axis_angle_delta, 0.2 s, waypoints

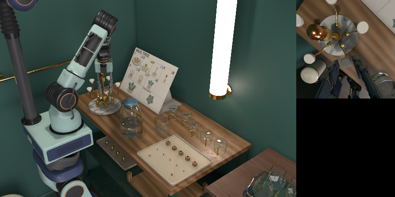R 405 315 972, 1 3 -100, 84 -54 -1, 42. Base. Camera -392 -1197 1894, 51 70 -51, 80 -59 -2

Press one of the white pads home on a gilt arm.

position: 0.3 0.1 1.4
